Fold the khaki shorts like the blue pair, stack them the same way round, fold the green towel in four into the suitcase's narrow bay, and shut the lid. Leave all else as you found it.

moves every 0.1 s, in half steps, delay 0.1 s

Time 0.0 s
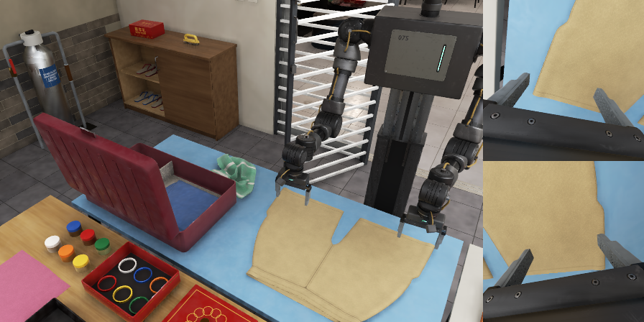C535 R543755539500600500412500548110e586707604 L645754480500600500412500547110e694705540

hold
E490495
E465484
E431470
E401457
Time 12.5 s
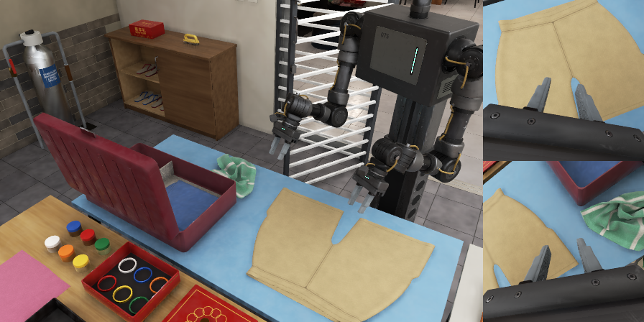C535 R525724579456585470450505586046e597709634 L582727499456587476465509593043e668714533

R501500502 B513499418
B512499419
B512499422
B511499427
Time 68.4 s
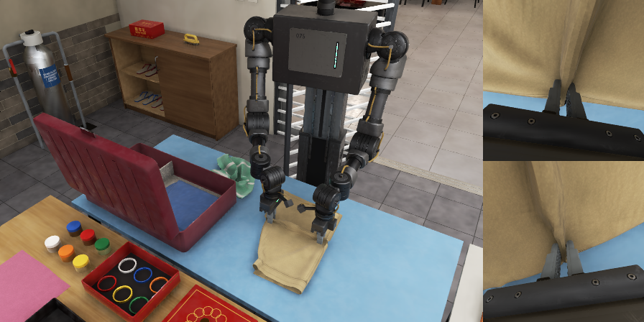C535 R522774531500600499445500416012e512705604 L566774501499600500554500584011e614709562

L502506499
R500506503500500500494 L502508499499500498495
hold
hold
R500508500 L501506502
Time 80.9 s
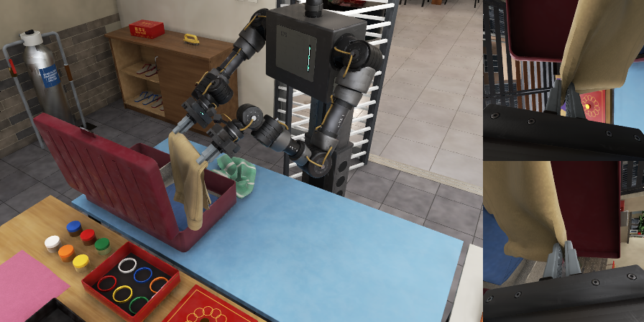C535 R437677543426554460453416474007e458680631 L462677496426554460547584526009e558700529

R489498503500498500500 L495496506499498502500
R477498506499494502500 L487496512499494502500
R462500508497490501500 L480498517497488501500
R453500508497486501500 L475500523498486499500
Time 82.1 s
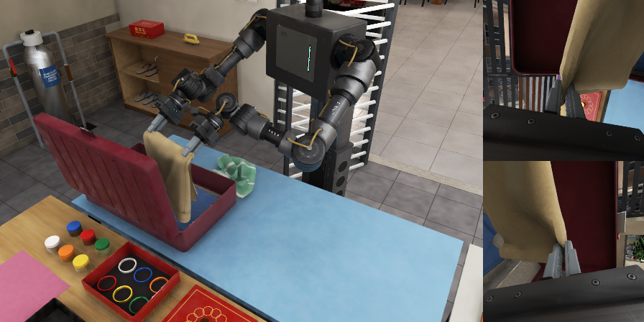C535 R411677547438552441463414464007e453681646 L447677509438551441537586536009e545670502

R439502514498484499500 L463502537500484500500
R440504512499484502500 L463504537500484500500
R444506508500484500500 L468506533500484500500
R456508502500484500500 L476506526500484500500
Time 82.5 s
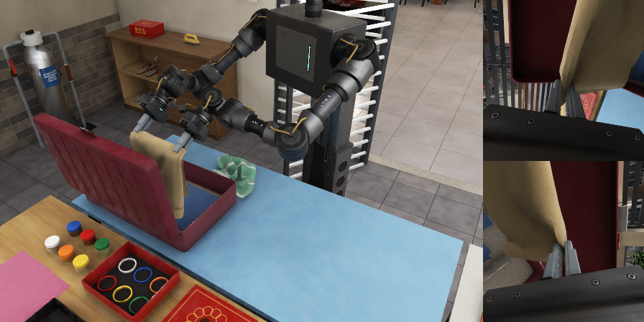C535 R398678549445552434467414460007e449677651 L440678516445552434533586540009e533664509

R471510494501486498500 L486512513503486499500
R483518489504490497500 L495518504505490496500
R489526486507496495500 L499530497507496495500
R494538486511500492500 L498538495510500494500
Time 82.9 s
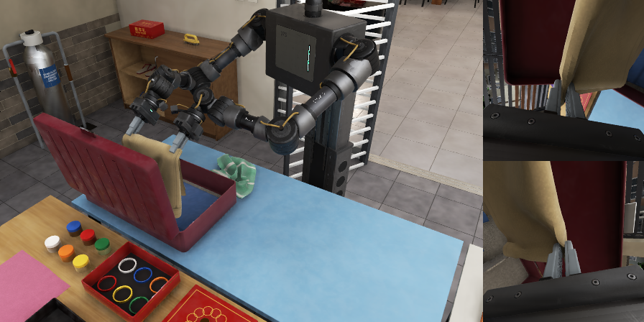C535 R393683547452556432467417455007e447674650 L437683517452556433533583545009e529665514

R495550488511500492500 L496550491510500494500
R494558490511500492500 L493558487510500494500
R495560493510500494500 L493560487510500494500
R496554495509500496500 L492556489508500493500
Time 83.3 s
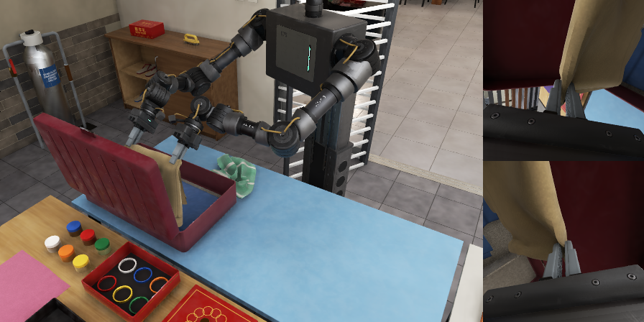C535 R392693545455562436463422450007e447673646 L436693515455562436536578551009e531671518

R497544496506500496500 L493544492507500495500
R501530498504500497500 L496528494
R500514500 L500516496
R502504501
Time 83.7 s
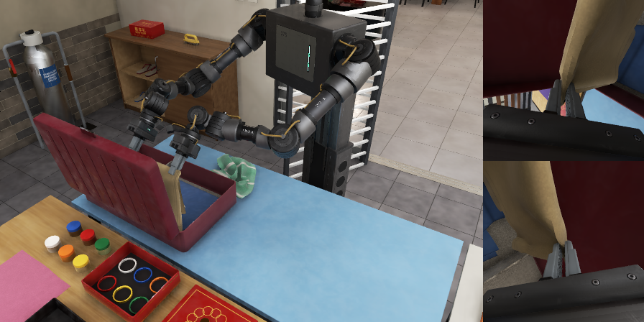C535 R391700545456565438462424447007e448674645 L435700514456565438538576553009e531673520

L502498501
hold
hold
hold
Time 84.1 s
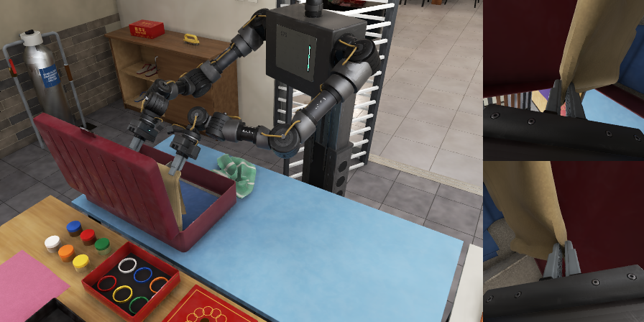C535 R392700545456565438462424447007e448674645 L435700514456565438538576553009e531673520

hold
R503498499 L502496501
hold
R502498501501500498500
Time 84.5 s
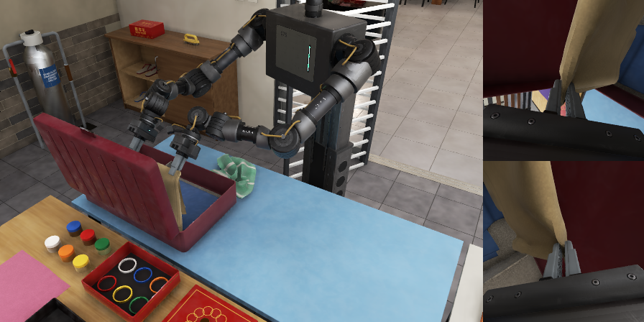C535 R392700545456565438462424447007e448674645 L435700514456565438538576553009e531673520

hold
hold
hold
hold
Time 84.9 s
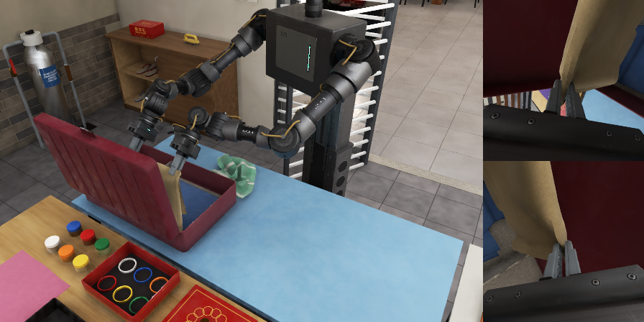C535 R392700545456566438461425447007e448673644 L435700514456565438538576553009e531673520

hold
hold
hold
hold
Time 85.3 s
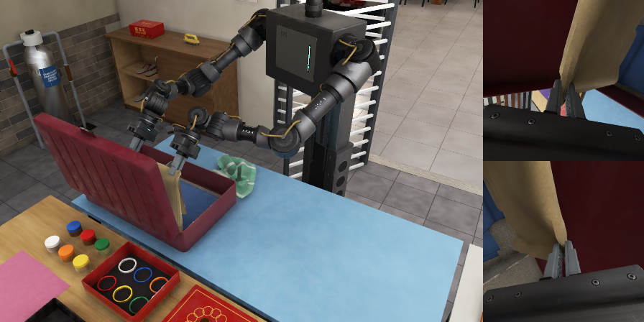C535 R392700545456566438461425447007e448673644 L435700514456565438538576553009e531673520

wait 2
R500498500 L501500498
R496502494 L496504494501500498500
R492506489502500501500 L492510489
R489514486503500499500 L489516486504500497500
R488522485504500497500 L489522486505500498500
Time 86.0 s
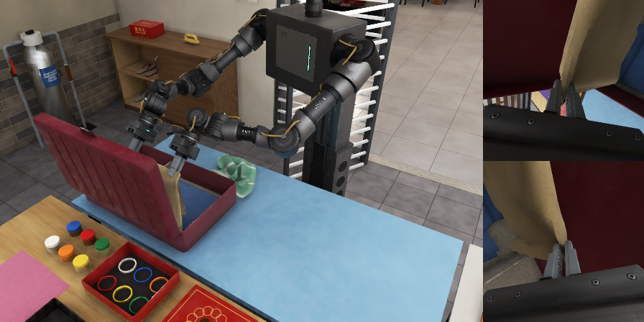C535 R391701543456566439462425446007e448672642 L434702512457566439539575554009e531673522

R492526489504500497500 L492526489505500498500
R497526496505500498500 L497528496504502497500
R503528504506500496500 L504528502505502496500
R505528507506502496500 L507528508507500495500
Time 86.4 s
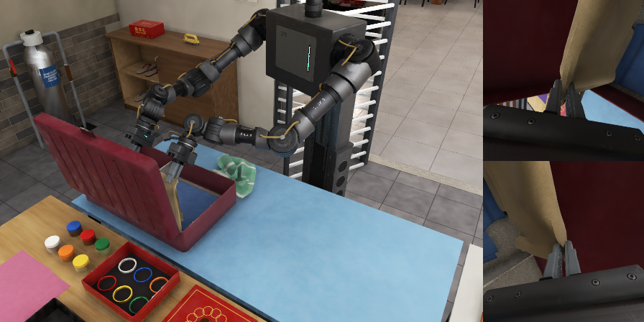C535 R389707541458569441460427444007e448671639 L432707510458569441541572556009e531675524

R511524514506502496500 L511524514506500496500
R514522521505500496500 L514520521504500497500
R517520524505500496500 L518520522504500497500
R517520524504500497500 L517520524505500496500
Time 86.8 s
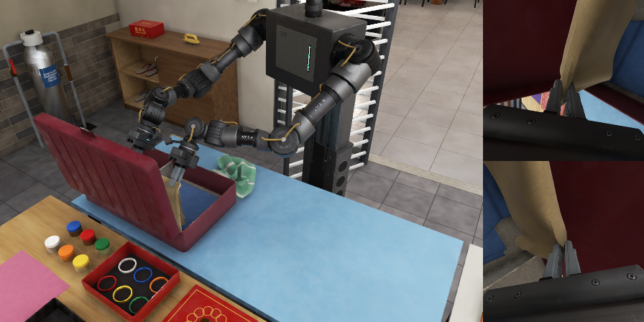C535 R391712544460572444458431441007e449673641 L434712513460572444543569559009e532678525

R516522522504500497500 L516522522505500496500
R515526519505500496500 L514524521505500496500
R513524518506500496500 L515526519504500497500
R513524518 L513524518504500497500
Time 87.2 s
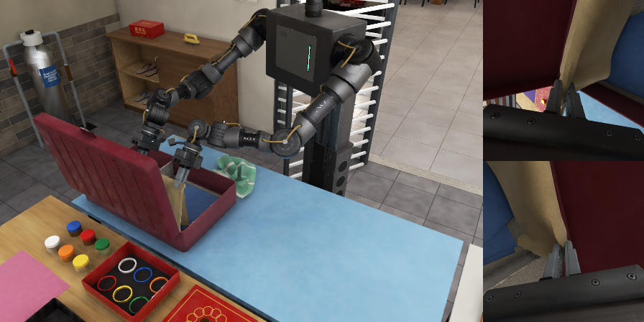C535 R394718549461575447456434439007e450676644 L438718518462576447545565561009e534681527

R514522521504500497500 L515522519506500496500
R518518522505500496500 L518518522506500496500
R517514524506500496500e508514511 L519514525505500496500
R519514525506500496500 L519514525505500496500
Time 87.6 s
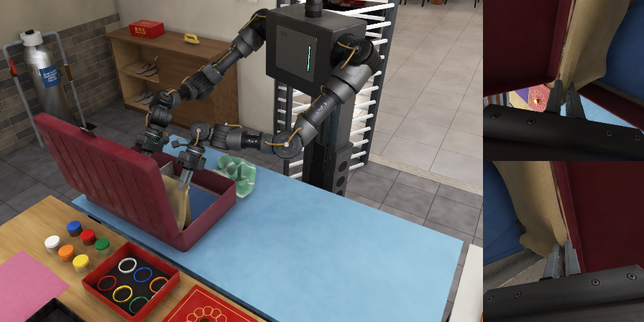C535 R397721553463577449455437437007e451679647 L440721522463578449546562563009e536684529

R519514525505500496500 L519514525505500496500
R519514525505500496500 L520514523504500497500
R519516525506500496500 L519514525504500497500
R517516524506500496500 L519516525506500496500
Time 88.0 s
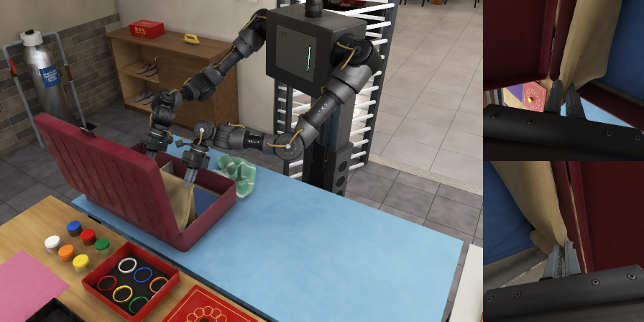C535 R401725558465580451453440435007e453681650 L444725527465580452547559565009e538686531

R517518524505500496500 L518518522506498496500
R518520522505500496500 L517520520505498496500
R515518519504500497500 L515518519504500497500
R512516515504500497500 L513514518504500497500
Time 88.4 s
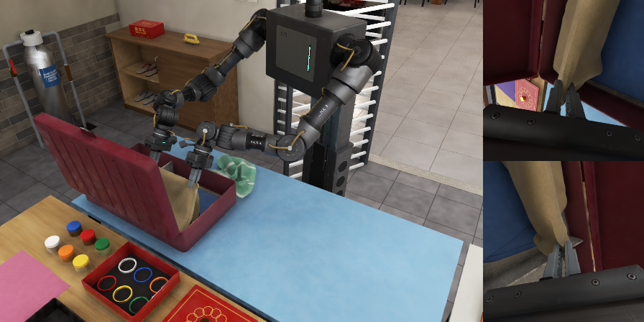C535 R404728562467582454452443433007e454683653 L448728531468583455548556567009e539689533

R509512513504500497500 L511512514
R507508508 L506508510
R504504505 L504504505
L502502501
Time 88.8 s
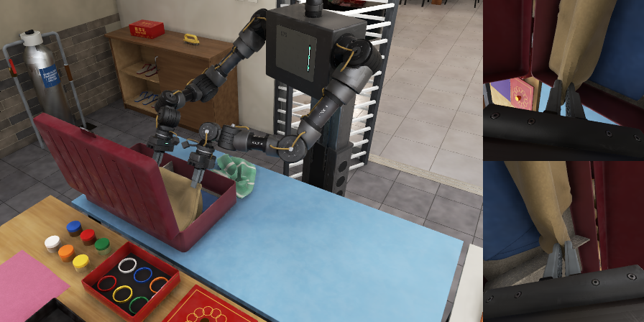C535 R406731565468584456451445432007e454684654 L449731534468584456549554568009e540690534

hold
hold
hold
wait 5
Le496496494
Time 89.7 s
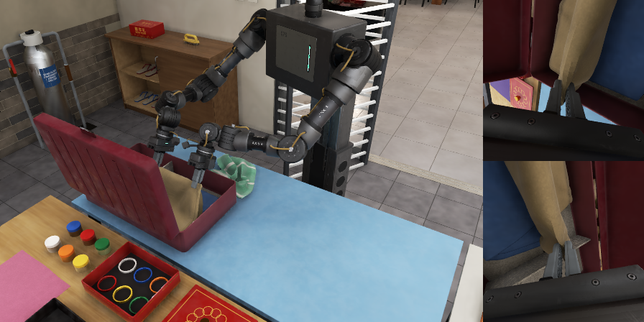C535 R406731565468584456451445432007e454684654 L449731534468584456549554568009e540690534

hold
L501498498e493490492
Le491488495
Le488486494
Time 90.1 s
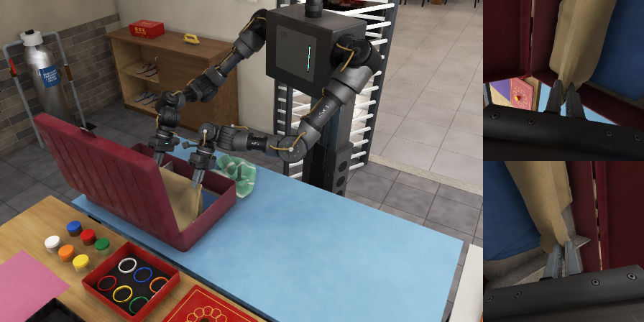C535 R406731565468584456451445432007e454684654 L449731534468584455549555568009e539688532

R501502503 L502500501
R504506506503500499500 L504504505504500497500e494496504
R508512511504500497500 L510512512505500496500e498502508
R513518518506500496500 L513518518506500496500
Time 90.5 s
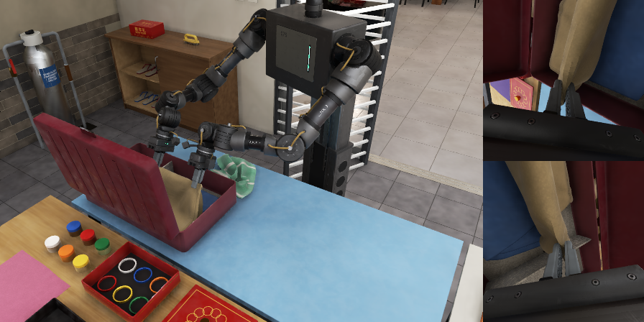C535 R406732566469584457451446431007e455685654 L450732535469585457549553569009e538687533

R517524524507500495500 L517526524507500495500
R519526525508500493500 L519526525508500493500
R519528525508500493500 L519528525508500493500
R517528524507500495500 L517528524507500495500
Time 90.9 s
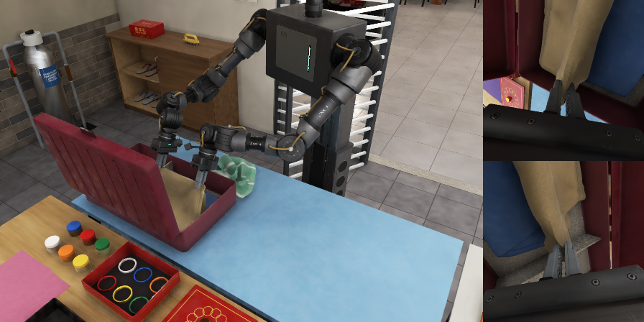C535 R410737570472587461449451429007e456686656 L453737539472588461551548571009e540690536

R519528525509500496500 L517528524507502495500
R519528525510500494500 L519528525507500495500
R519528525510500494500 L519526525510500494500
R517528524508500493500 L519526525510500494500
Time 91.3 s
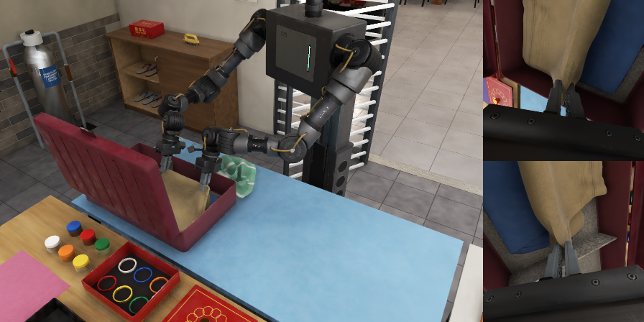C535 R413743575475591466447458426007e457687657 L456742544476591466553542574009e541693540

R517528524509500491500 L520528523510500494500
R517528524511500492500 L518530522508500493500
R518528522510500494500 L517530524510500494500
R519530525510500494500 L517528524510500494500
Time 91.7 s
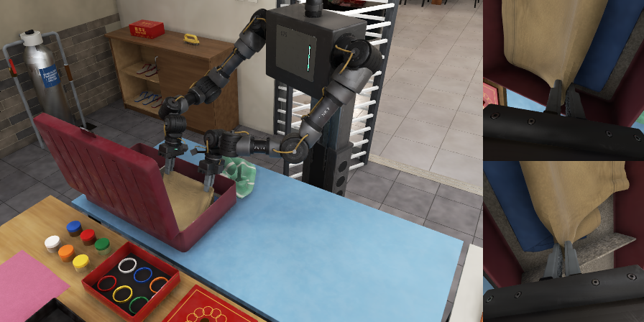C535 R417749580480594472446465424007e458688657 L460748549480594472555535576008e543695543

R519528525511500492500 L519528525511500492500
R519528525511500492500 L519528525509500491500
R517530524511500492500 L519528523511500492500
R518530522511500492500 L518530522511500492500
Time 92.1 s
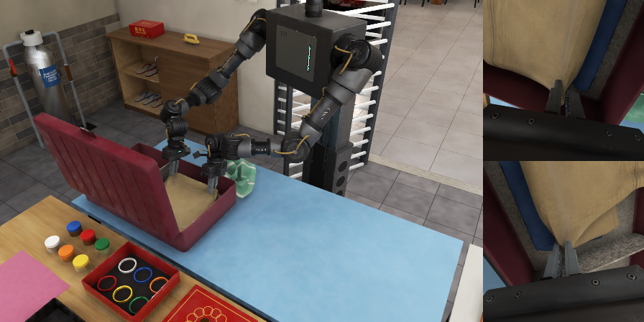C535 R420755585484596478444473422006e459689657 L463754554485596478556526578008e544697547

R518528522511500492500 L518530522511500492500
R517526520511500492500 L516526522510500494500
R513524518510500494500 L515522519510500494500
R509516513507500495500 L511516514507500495500
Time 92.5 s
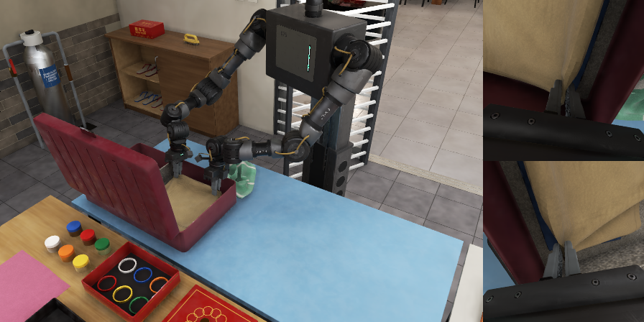C535 R424761590490599486443483420006e459689655 L467761559490599487558516580008e545698551

R508512511506500496500 L506512510505500496500
L504506506
hold
hold
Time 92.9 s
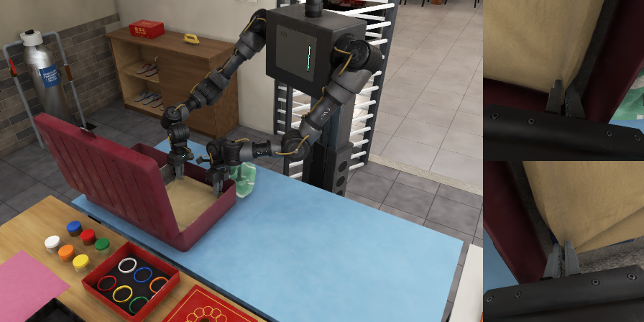C535 R424763591492599489442486419006e459689654 L468762560492599488558514580008e545698551

hold
hold
hold
L500502500
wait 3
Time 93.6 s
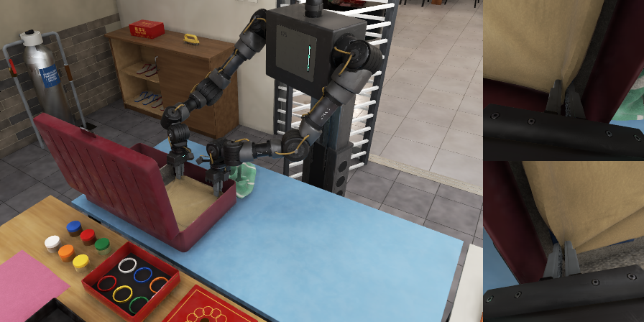C535 R424763591492599489443486419006e459689654 L468763560492599488558514580008e545698551

hold
Le489492490
Le483486485
Le480482483
R501500503 L502500501503500499500
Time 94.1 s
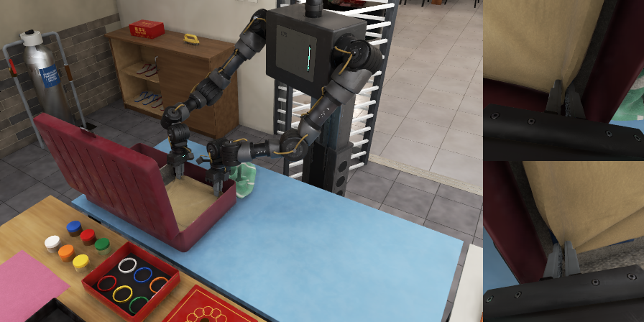C535 R424763591492599489442486419006e459689654 L468763560492599488558514580008e542696549

R502502505501500498500 L503500504504500497500e491492495
R503502508505500496500 L504502509506500496500e493494501
R503502511507500495500 L503502511506500496500
R503504511 L503502511506500496500
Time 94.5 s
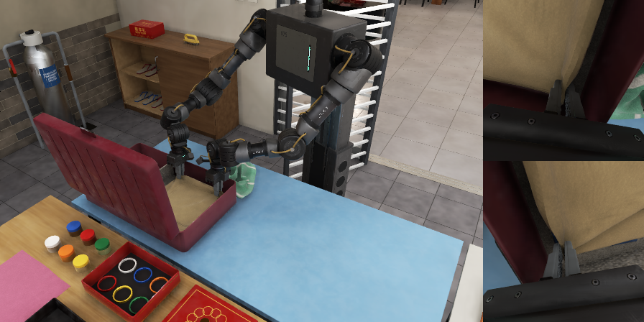C535 R425763593494599492442490419006e459688653 L468763561494599492558510581008e541694549

R504504509505500496500 L503502511506502496500
R504502509505502496500 L503502508
R501500507504502497500 L503502508504500497500
R502502505503500499500
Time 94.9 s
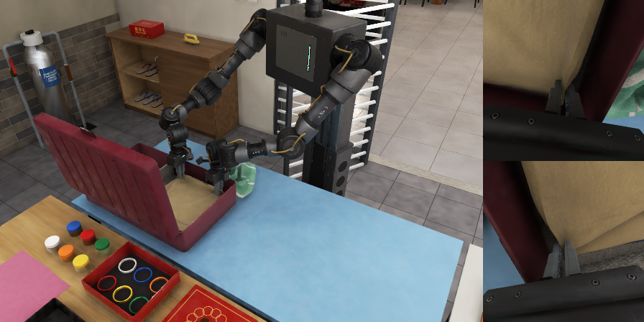C535 R425764594496600494441492419006e458688652 L469764563495600495558507581008e540694550

hold
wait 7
R500500500 L500500500
R498500499501500498510 L498502499500500500507
L496500498
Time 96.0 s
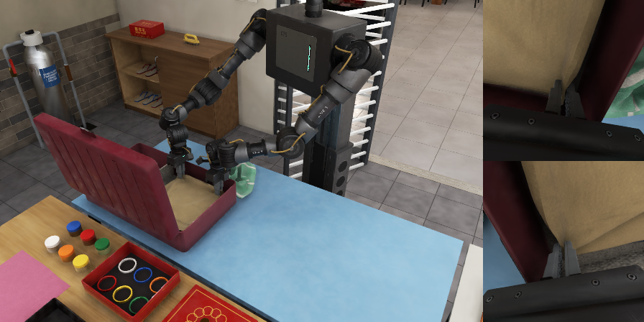C535 R425764594496600494442493419006e458688652 L469764563496600495558507581014e540694550

R497498496502500501517 L497500496500500500509
R498498495 L497498496
R498498495500500500504 L497500496500500500504
R497498496 L497500496
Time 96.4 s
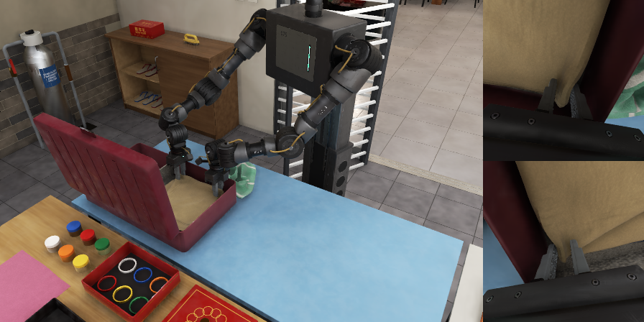C535 R425764593496600495442493419027e458687651 L468764562496600495558507581027e539693550

hold
hold
hold
R501490498499500502500 L501490498497500501500
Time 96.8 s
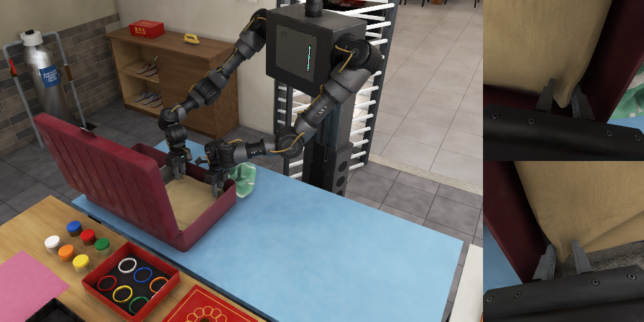C535 R425764593496600495442493419027e458687651 L468764562496600495558507581027e539693550

R501480498496500503500 L501480498496498503500
R500484500 L501484498496498503500e499500497
L500494500e491492491
R500496500499500502503 L498494499498500499503e487488491
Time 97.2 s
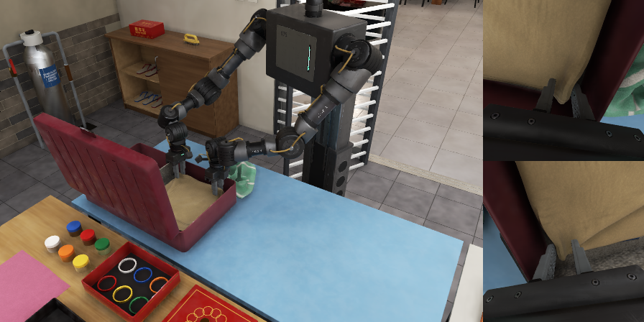C535 R425761593495600493442491419027e458687652 L468761562494600493558509581027e539693549

R499480497496500503500 L499480497496500503500e495494497
R499468497493500505500e505508512 L499466497494500504500e499500502
R500474500 L500474500495500504500e491490495
R504490502 Le477476484
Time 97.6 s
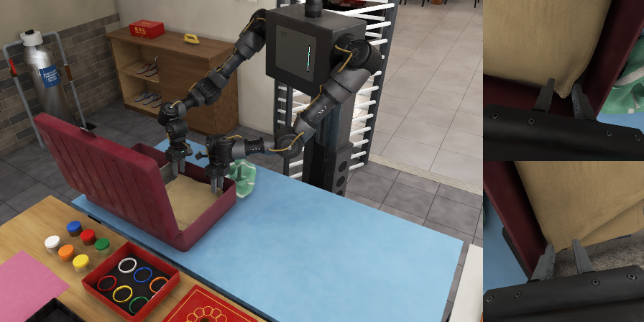C535 R425756593492599489442487420030e458688654 L468756562492599489557513581030e538692549

Le468466475
L499500497e466462474
Le466460474
Le470460476
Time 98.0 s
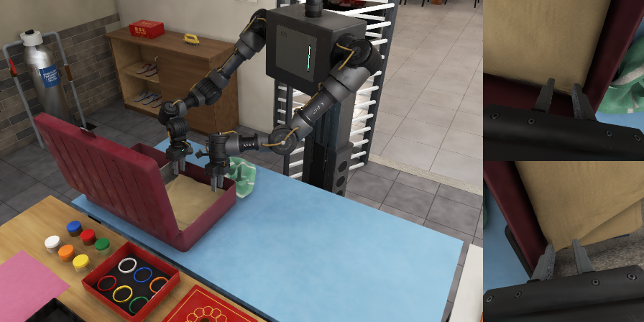C535 R424756593492599490442487419030e458688654 L467756562492599489557513581030e531685543

Le471460478
R500498500 Le472460481
Le471460483
L499500497e472460484
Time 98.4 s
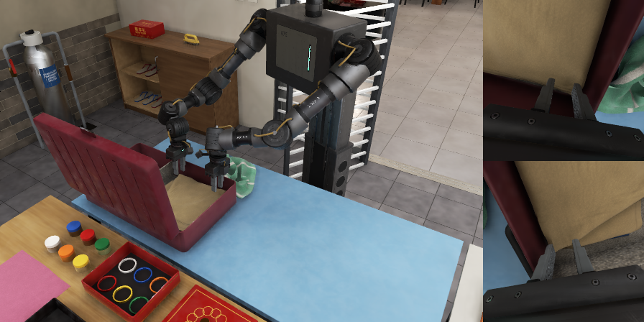C535 R424756593492599490442487420030e458688654 L468756562492599489557513581030e526677539

R500500500 Le473458486
L500498500e474458489
L499498502500500500500e474458494
Le475458496
